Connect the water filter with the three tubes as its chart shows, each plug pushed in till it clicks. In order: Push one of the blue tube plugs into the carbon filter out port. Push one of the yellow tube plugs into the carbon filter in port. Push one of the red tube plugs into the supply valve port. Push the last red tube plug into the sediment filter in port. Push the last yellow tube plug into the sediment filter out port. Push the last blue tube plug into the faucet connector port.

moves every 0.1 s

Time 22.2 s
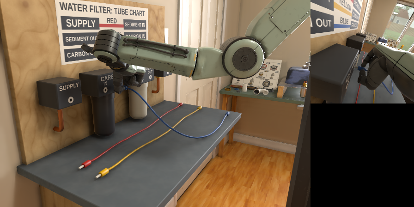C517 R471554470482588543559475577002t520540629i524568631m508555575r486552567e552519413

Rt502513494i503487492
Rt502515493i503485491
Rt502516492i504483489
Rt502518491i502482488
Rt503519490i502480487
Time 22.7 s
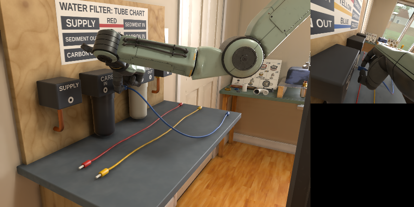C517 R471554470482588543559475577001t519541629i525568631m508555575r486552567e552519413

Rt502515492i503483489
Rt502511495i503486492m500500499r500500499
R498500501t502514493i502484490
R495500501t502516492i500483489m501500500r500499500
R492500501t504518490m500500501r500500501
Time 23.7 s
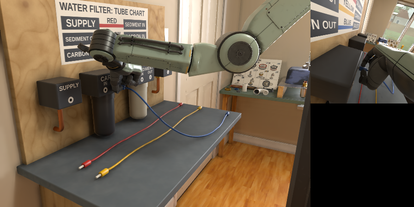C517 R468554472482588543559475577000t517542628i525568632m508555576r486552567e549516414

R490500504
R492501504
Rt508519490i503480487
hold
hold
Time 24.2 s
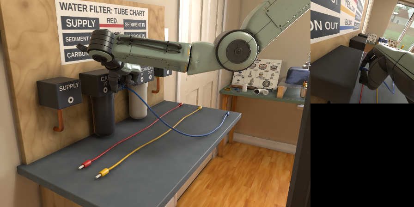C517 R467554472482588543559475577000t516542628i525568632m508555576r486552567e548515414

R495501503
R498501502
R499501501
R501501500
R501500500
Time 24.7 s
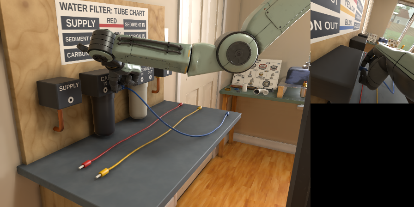C517 R467554472481588543559475577000t517542628i525568632m508555576r486552567e549516414

R502500500
Rt506515493i503484490m500500499r500500499
Rt505511495i502488493
hold
Rt505513494i503487492
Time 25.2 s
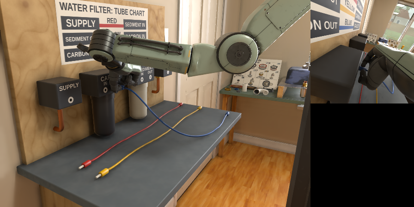C517 R468554472482588543559475577001t519541628i526568632m508555575r486552567e549516414

Rt505515493i502485491
Rt503510495i501490494
R500501500t501503498i500496498
R499500501t501500500i501500500
Rt500499500i500501500
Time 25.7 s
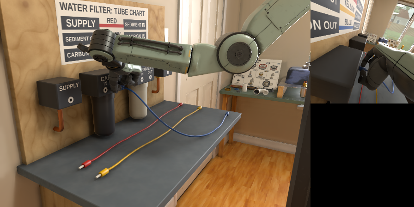C517 R468554472482588543559475577002t519540628i526568632m508555575r486552567e549516414

hold
Rt500499500i500501500
R500499500t500497500i500503500
R505491497t501493501i499509499m500499504r500498504
R510483493500499500500t503492501i498510499m500499507r500498506
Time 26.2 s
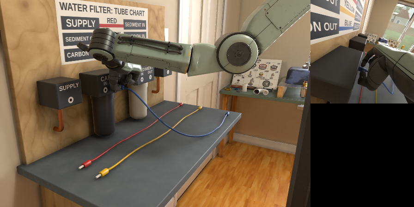C517 R468552472482588543559475577008t519537628i526572632m508554575r486552567e550517414

R515483486500496502500t503496500i498506499r500499506
R518488480499494503500t503501500m500500507r500499507
R521494474499491505500t501503500i499499500m500500507r500499506
R523499470498488506500r500499505
R524502468498486506500t500501500m500499504r500499503
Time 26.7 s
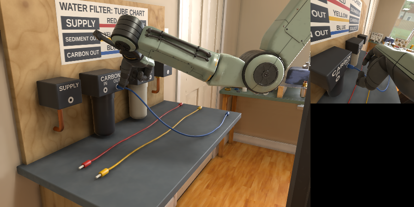C517 R478547460469588537548481585012t522534629i523578631m508553587r487549577e566529409

R524502466498485507500m500500502r500499502
R522504466498484506500m500499502
R518508468497483505500m500500501
R512512471497482504500
R506515475498481503500
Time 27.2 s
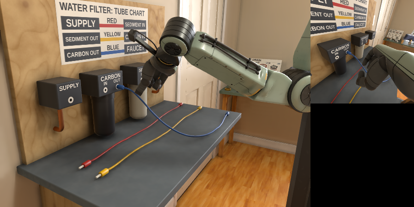C517 R487550441451585521521489597011t522535629i523578631m508552589r487548579e592540405

R501517478498481501500
R498518480498481500500
R495519482498481500500
R493521484498481499500
R491522485498481499500
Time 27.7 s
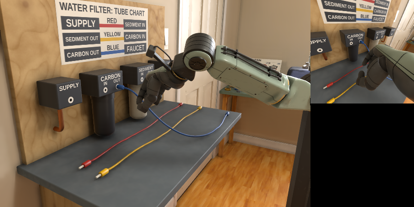C517 R485560429447585499485492599011t522535629i523578631m508552589r487548579e605542407

R489523486499481499500
R487524488499481498500
R486524489499481498500
R485524489499481498500
R485524489499481497500
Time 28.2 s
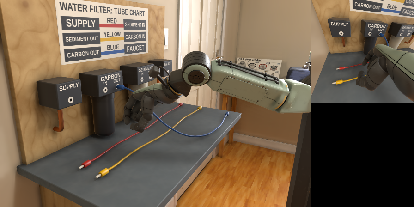C517 R479573421455587480451495587011t522535629i523578631m508552589r487548579e607542408

R485524489499481498500
R485523490499481498500
R486522491499483498500
R487519492499485498500
R489515493499488499500
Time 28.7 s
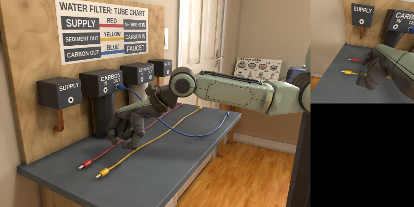C517 R472585415468588465425499566011t522535629i523578631m508552589r487548579e601541409

R492512495500491499500
R495508497500494499500
hold
hold
R499501499
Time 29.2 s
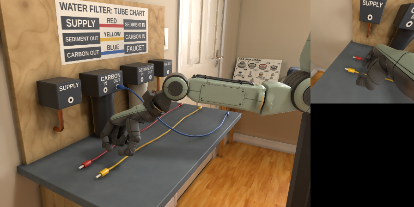C517 R469588413473588462419500558011t522535629i523578631m508552589r487548579e597541410

R496505494500499500500
R492510489500497500500
R490512486500496500500
R491513486500496500500
R493512489500497500500
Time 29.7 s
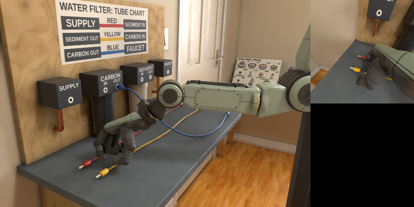C517 R465594407475589461416500554011t522535629i523578631m508552589r487548579e593540410

R495512491499498501500
R497511494
R498510496500499500500
R498508498
R499507499
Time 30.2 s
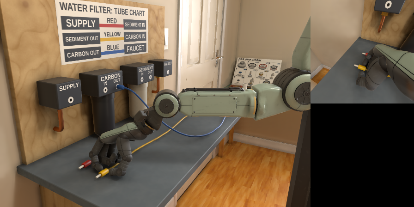C517 R464599404476588460414500552011t522535629i523578631m508552589r487548579e590539409

hold
hold
Rt500501500i500498500
Rt500504500i501495500
hold
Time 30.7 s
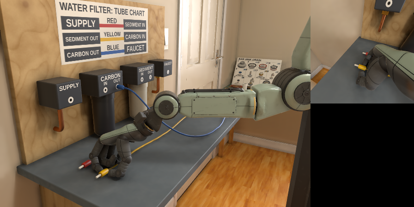C517 R463600404476588460414500552008t523537628i524575631m508552589r487548579e590539409

Ri501495500
Ri500495500
Rt499502500i500495500
Ri500495500
Rt500502499i501496498
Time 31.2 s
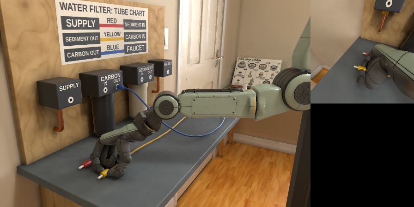C517 R463600404476588460414500552003t523539629i524570631m508552589r487548579e590539409

Rt501509495i502490494m500500497r500501497
Rt502516491i504485489m500500496r500500496
Rt502517491i503484490
Rt501515494i503486493m500500496r500500497
Rt501510496i502490496m500500496r500500497
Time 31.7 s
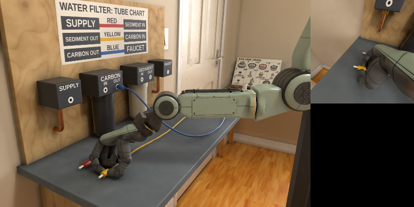C517 R463600404476588460414500552001t523540628i528568630m508553584r487549575e590539409

Rt500508497i499493497m500500496r500500497
Rt501510496i498491496m500500496r500501497
Rt501509496i500492496m500500496r500501497
Rt501510496i501491496r500501497
Rt502512494i502489494m500500497r500501497
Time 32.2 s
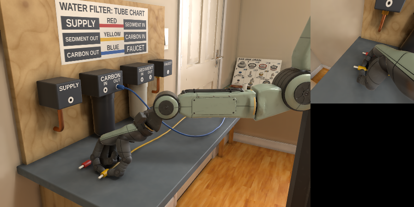C517 R463600404476588460414500552001t522540628i524568630m508553578r487550570e590539409

Rt502514493i503487493m500501497
Rt502516493i503485492r500501498
R500498500t503518491i503483490r500502499
R500493500
R500487499500501501500t502515493i501487493m500501499r500501499
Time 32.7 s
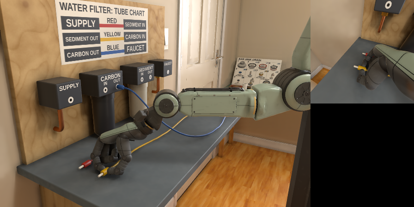C517 R464598404476588460414500552001t523541628i525568630m508554576r486552568e591539409

R501482498500502501500t502511495i502490495
R504479495499504501500t501508497i501493497
R508478491498506502500
R512478488498509503500t502509496i502492496
R514478486498512504500t502511494i502490494m500500501
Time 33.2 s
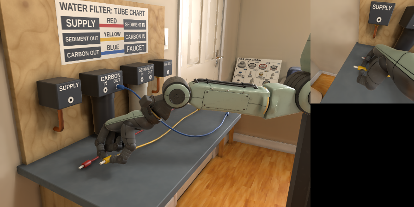C517 R467586400467586461422498562002t523540628i525568631m508555575r486552567e597541408

R516478483497514505500t502513493i502488493
R517477481496515505500t502515492i502486492
R518475480496516506500t502517492i503485492
R518473479496516506500t503518490i504483490
R519473479496517506500
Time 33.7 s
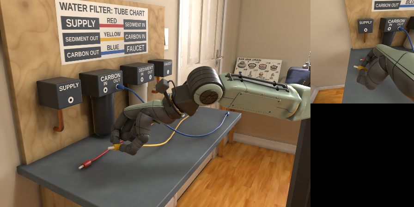C517 R476572390447579469444495583002t523541628i525568630m508555576r486552567e609542406

R518474479497517506500
R517475481497517505500
R516475485496517505500
R513477491497517505500
R510479498498517504500
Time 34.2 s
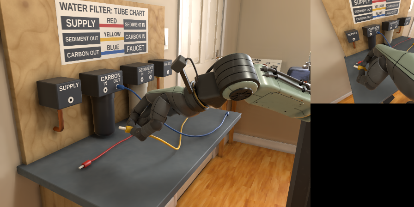C517 R485558383431571485475496597002t523541628i525568630m508555576r486552567e609542403

R508482505498517502500
R505485512498516501500
R501489520499516501500
R497492529500515500500
R493496538500514498500
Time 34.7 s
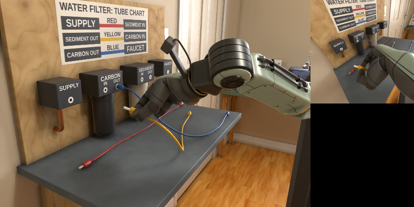C517 R486552395428569504504498600002t523541628i525568630m508555576r486552567e603541399

R490499545500513497500t502516492i503485492
R488502548501512497500t502515493i503487493
R487504549501510496500t502517492i503485492
R487505550501509496500t502518490i502483490
R487506551502509496500
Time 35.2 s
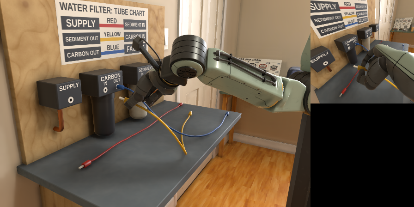C517 R479553422435573519524497597001t523541628i526568630m508555576r486552567e594540401

R487506549502509496500
R487505547501509496500
R488504543501508497500
R489504537501507497500
R492503530501506498500
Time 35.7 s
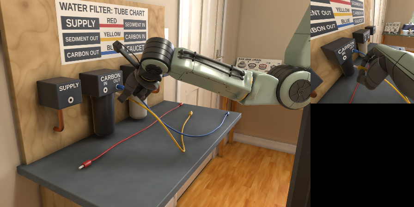C517 R473556446443577529537493592001t523541628i526568630m508555576r486552567e583537405

R494502522501504499500
R496501514501502499500
R498501506t502515492i501487492m500500499
Rt502510495i500491495m500500498r500501499
Rt502508496i500493496m500500499
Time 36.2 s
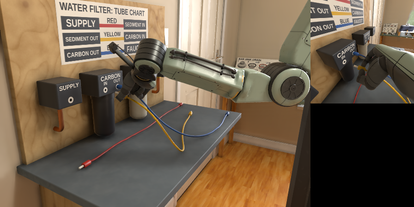C517 R472557451445577531540492591002t524541628i524568630m508555575r486553566e579535407

Ri501493497
Rr500499501
hold
hold
hold
